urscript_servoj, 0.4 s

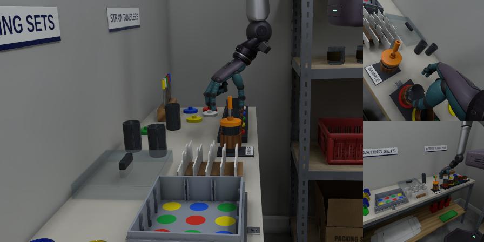R joints 19 65 9 120 -26 -36 -14, 445 10 110, -1 0 -100, 92 39 0, 76, tips 15 1 125, 24 92 126, 7 92 126, -10 41 60, -22 40 55. Torso joints 899. Base. Camera 373 1251 385, 16 -95 -25, -99 -16 -5
servoj([0.3255, 1.1320, 0.1490, 2.0905, -0.4576, -0.6349, -0.2504])
rq_move(53)
set_thumb([0.015, 0.001, 0.125])
set_index([0.024, 0.092, 0.126])
set_middle([0.007, 0.092, 0.126])
set_ring([-0.010, 0.041, 0.060])
set_little([-0.022, 0.040, 0.055])
set_torso([0.899])
set_base([0.000, 0.000, 0.0000])

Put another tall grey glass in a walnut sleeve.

servoj([0.0816, 1.0793, 0.1717, 1.8938, -0.1689, -0.4332, -0.1933])
rq_move(55)
set_thumb([0.015, 0.002, 0.125])
set_middle([0.007, 0.093, 0.125])
set_ring([-0.010, 0.040, 0.065])
set_little([-0.021, 0.039, 0.059])
set_base([0.000, 0.000, -0.0001])
